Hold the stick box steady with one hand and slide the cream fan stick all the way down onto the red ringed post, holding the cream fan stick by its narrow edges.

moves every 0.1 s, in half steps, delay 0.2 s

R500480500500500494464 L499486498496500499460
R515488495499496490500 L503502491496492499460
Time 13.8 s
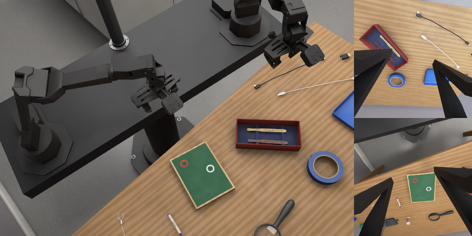C561 R461729382498600500583502555066 L559724412500600502584499554066

R540498489499490484500 L506526479498482501463
R569514479496480474500 L511550458498466501500
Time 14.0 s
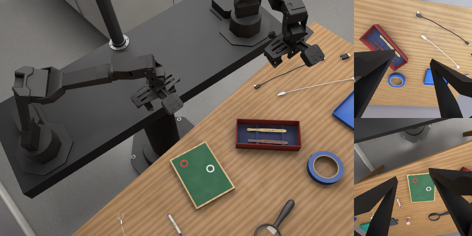C561 R461729382498600500583502555036 L559724412500600502584499554042

R597528470493472466500 L516568440498454501500
R614536464491466459500 L522580425496444501500
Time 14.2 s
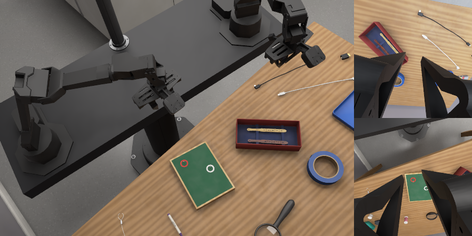C561 R462730382500600500582500557030 L559725411500600501582499557026

R625538465489462455500 L525590416496438499500
R632538467487460454500 L525594411496436499500
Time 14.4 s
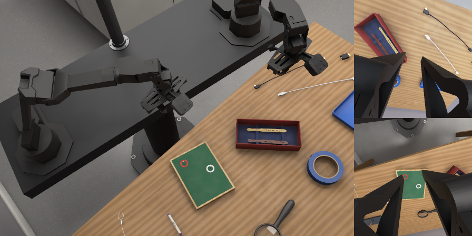C561 R471734380509600498576494565030 L560733406499600503573499569020

R635536470482460453500 L525600410496436499500
R639536468480462452500 L523596412496438499500
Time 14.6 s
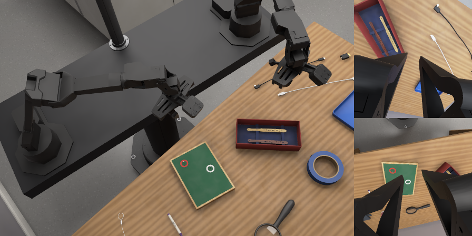C561 R480739378519598497567489573030 L562741400499600503560499580020

R639536467477462451500 L522588415496442499500
R639536462475462451500 L521578423496446499500
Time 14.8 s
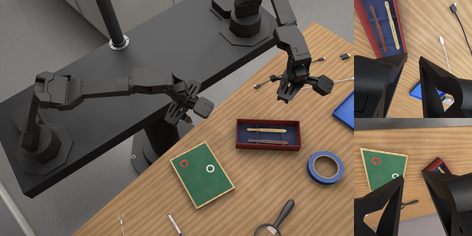C561 R490744376530595496557485581030 L563750394498600503544498590020

R638532458473464452500 L517568437494452500500
R635530457472466454500 L513560458496464499500
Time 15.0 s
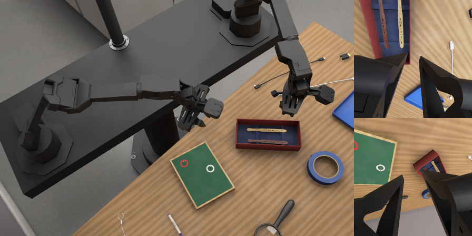C561 R500749375541591495546484588030 L565758388498600503529497596020

R630526461472470454500 L509552478496476499500
R617522465473474458500 L507542489497486499500
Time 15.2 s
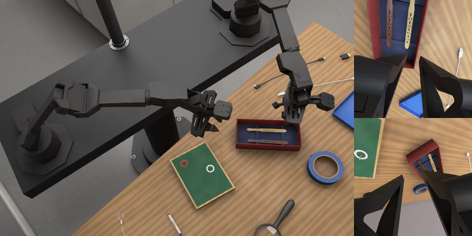C561 R510754372552585494534486593030 L565765384498600503517497599020

R599516469475478462500 L505530496
R578514474479482469500 L504520501
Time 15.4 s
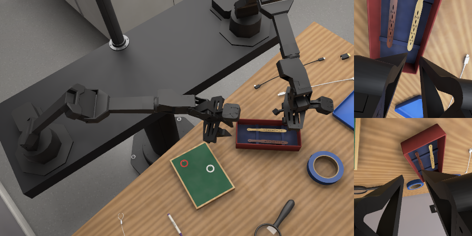C561 R520759370561579493525490596030 L566770382498600503511497599020

R556514479484486476500
R536512482490492482500
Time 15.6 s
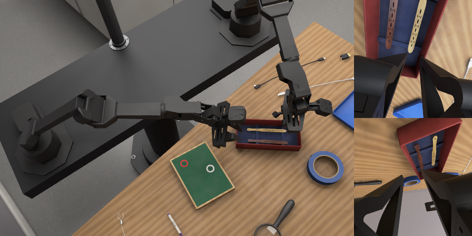C561 R527763368567574492518494598030 L566773382498600503509497600020

R520510485
R513498487497500491500
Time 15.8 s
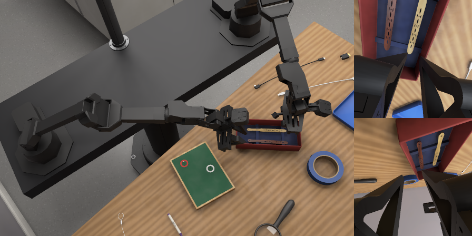C561 R531767367571570492514498599030 L566774383498600503509497600020

R507490489
hold
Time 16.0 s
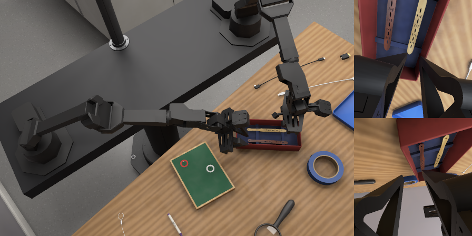C561 R532770367572569492513498599030 L566774383498600503509497600020

R504482492501502496500
L505492496
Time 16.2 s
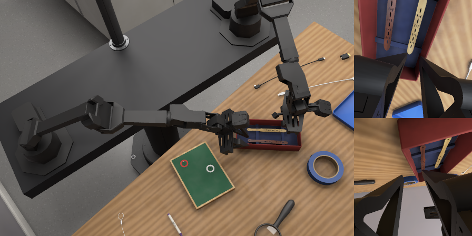C561 R532771367572569492512499599030 L566774383498600503509497600020

R506488498 L501500491
R506504506500500494500 L496512480495500497500
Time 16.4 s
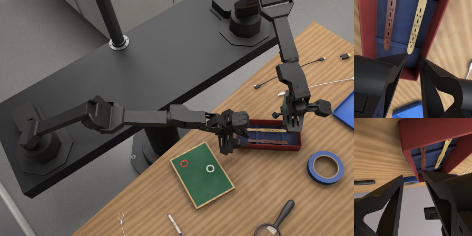C561 R532771367572569492513499599030 L566774383498600503509497600020

R506514511 L493526479
R506516511497498492470 L492538482495502497500
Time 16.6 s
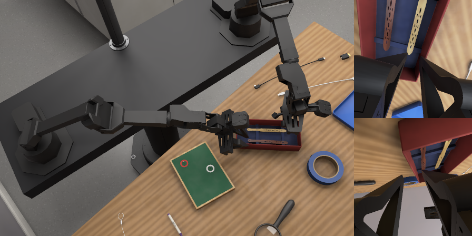C561 R532771367572569492513499599030 L566775383498600503509497600020

R506506511 L492536488
R506494511 L496532495
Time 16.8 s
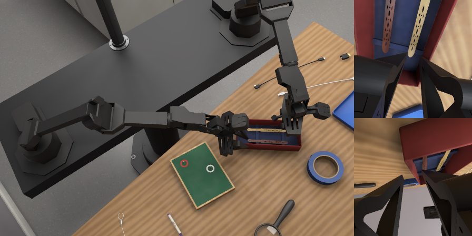C561 R532775367573568491513499599027 L566779382498600503509497600020

L499518498
L499506498
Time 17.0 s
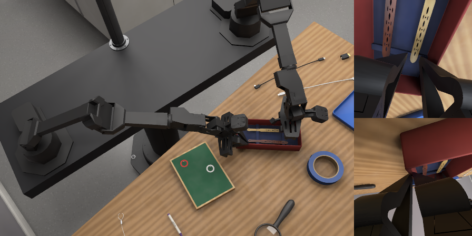C561 R532776367574567491513500599002 L565782381499600503510498599020

hold
hold
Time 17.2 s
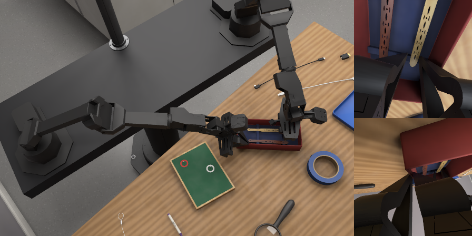C561 R532776367574567491512500599002 L565784381499600502510498599020

L499498498500500500480
hold
hold
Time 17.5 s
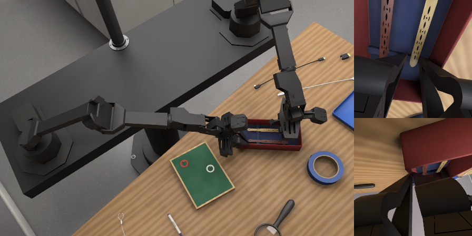C561 R532776367574566491512500599002 L565784381499600502510498599020

hold
L501490497500500500500
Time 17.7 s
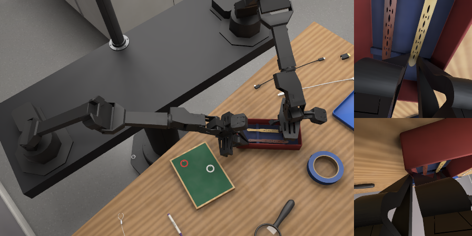C561 R532776367574566491512500599002 L565784381499600502510498599011

R501490508502500499500 L501460491496500499500
L501426485493502498500
L501398483489502497500
L499376479
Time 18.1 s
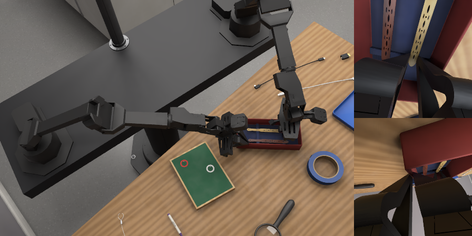C561 R532776367574566491512500599002 L565784381498600503510497599011

L498378482
L497394486
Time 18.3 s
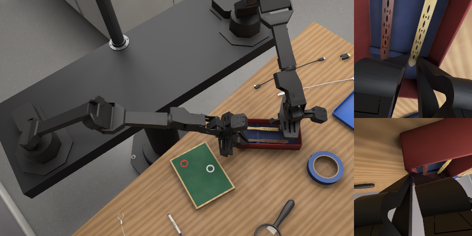C561 R532776367574566491512500599002 L565781382498600504510496599011

L497418486
L497436486
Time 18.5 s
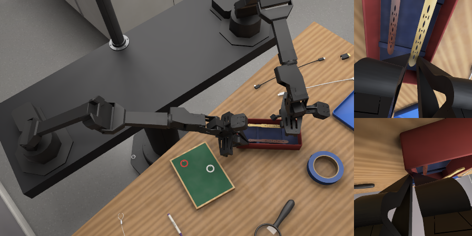C561 R532776367574566491512500599002 L565776381499600503510497599011

hold
hold
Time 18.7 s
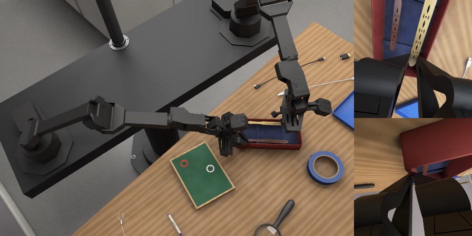C561 R532776367574566491512500599002 L565770382499600503510497599011

L479462501489494499500
L460468518489488499500
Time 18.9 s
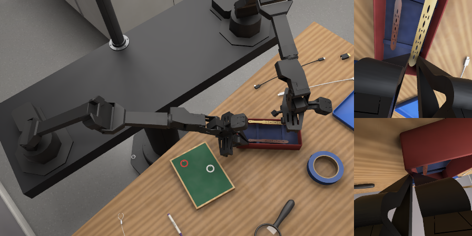C561 R532776367574566491512500599002 L565769382499600503510497599011

L429474540492480501500
L405476557492476501500
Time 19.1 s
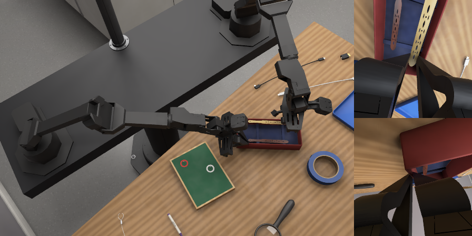C561 R532776367574566491512500599002 L565769382499600503510498600011

L390476568492472501500
L385478572492470501500
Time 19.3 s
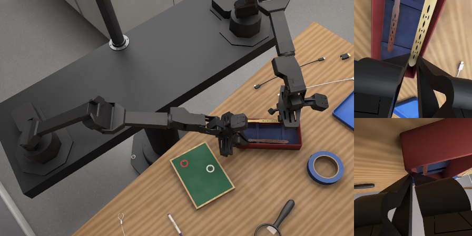C561 R532776367574566491512500599002 L561769385499600502504498600011

L385482572492468501500
L388488569492468503500
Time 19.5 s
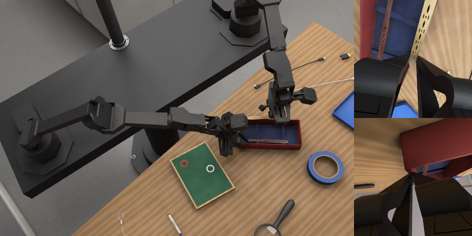C561 R532776367574566491512500599002 L553769390498600502496498600011

L400504561494470502500
L418526551494474502500
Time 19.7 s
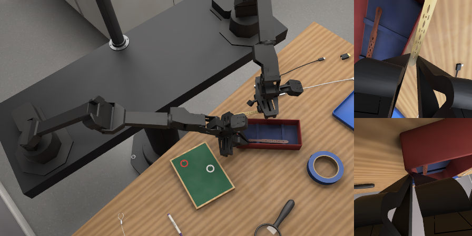C561 R532776367574566491512500599002 L546769395498600501489498599011

L446550533496480501500
L470566516498488501500
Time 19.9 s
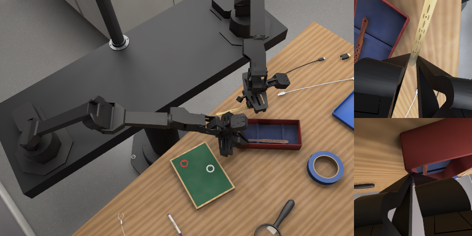C561 R532776367574566491512500599002 L537770400498600501480499598011

L489566504
L497562499
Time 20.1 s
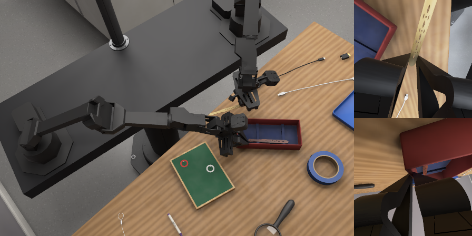C561 R532776367574566491512500599002 L531774405498600501472498596011

L499544496
L499528496498498501515
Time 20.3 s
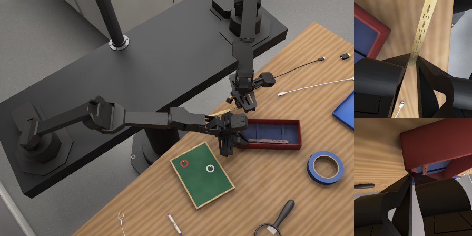C561 R532776367574566491512500599002 L529780406498600501469499595011

hold
hold
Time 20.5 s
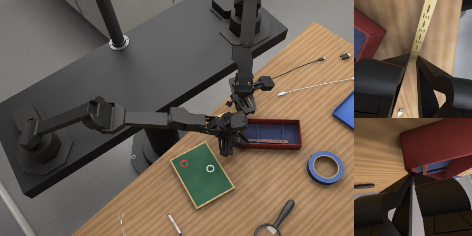C561 R532776367574566491512500599002 L529785406498600501469498595011

hold
L499492496
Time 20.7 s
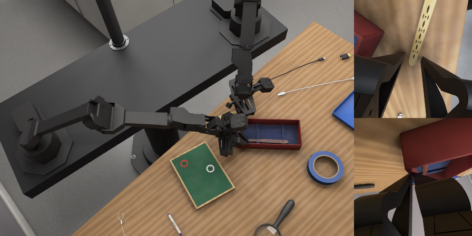C561 R532776367574566491512500599002 L529787406498600501469498595026

L499460490494498500500
L499424484492500501504
L502392480491502503500
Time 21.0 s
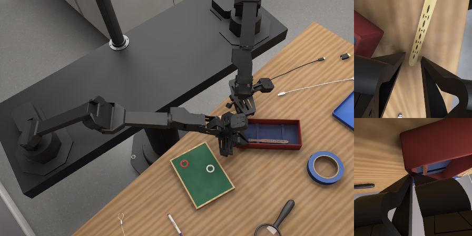C561 R532776367574566491512500599002 L529787406498600501469499595026

L506376475487506506500
L518382466489516510500
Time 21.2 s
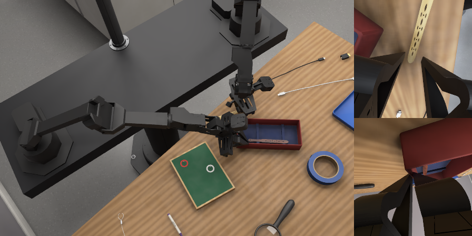C561 R532776367574566491512500599002 L529784406498600502469498595030

L534396457491528516500
L554424442492536520500
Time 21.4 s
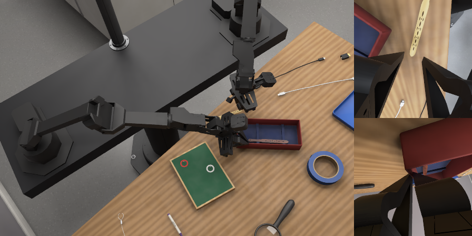C561 R532776367574566491512500599002 L529776406497600501471498596030

L570450430493540523500
L573472423493538523500
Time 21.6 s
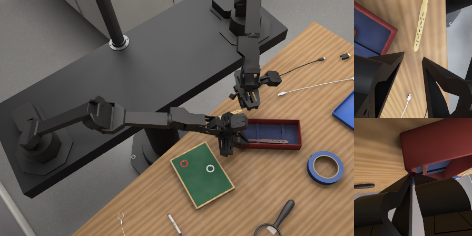C561 R532776367574566491512500599002 L531770403493600501480498598030

L567488423494534521500
L551498432493526517500
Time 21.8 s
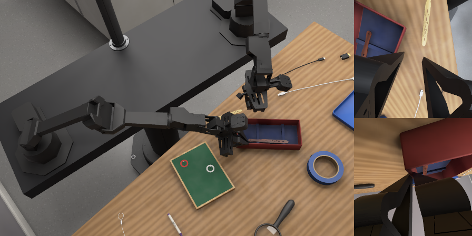C561 R532776367574566491512500599002 L537767398486599501493498600030

L533508447491520511500
L517518469
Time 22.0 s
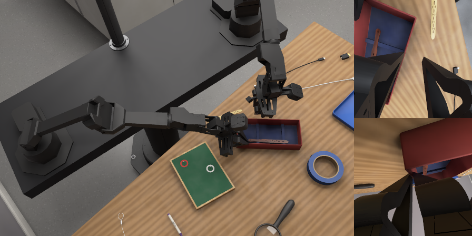C561 R532776367574566491512500599002 L542767393481598502502498600030

L508520485495506504500
L503512491
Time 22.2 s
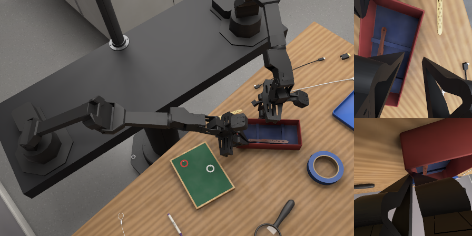C561 R532776367574566491512500599002 L545769390478598503508499600030

L503504495
hold
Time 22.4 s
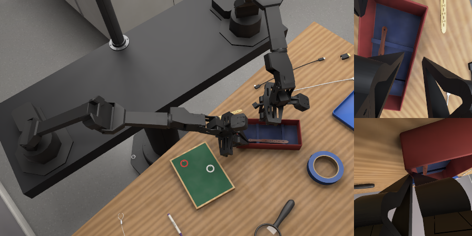C561 R532776367574566491512500599002 L545771389477597502509500600030

hold
L497508503
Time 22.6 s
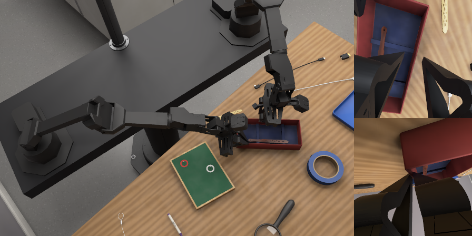C561 R532776367574566491512500599002 L545772389477597502509500600030

L492522509
L491530509499500498500
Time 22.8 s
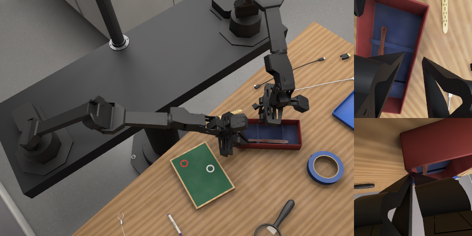C561 R532776367574566491512500599002 L545772389477597502509500600030

L491528505499500498500
L492518501
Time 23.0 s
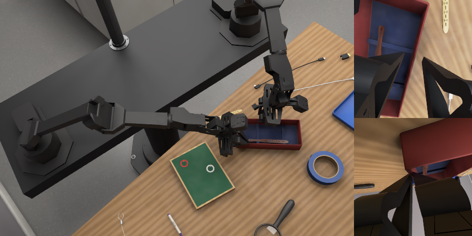C561 R532776367574566491512500599002 L545775390477597502509500600030

hold
hold
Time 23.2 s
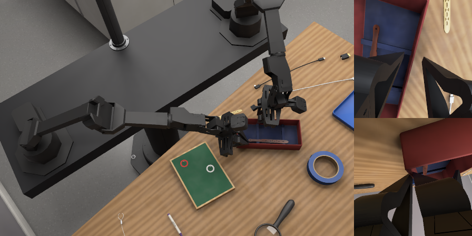C561 R532776367574566491512500599002 L544777391478597502509500600030

L497494497498500501470
hold
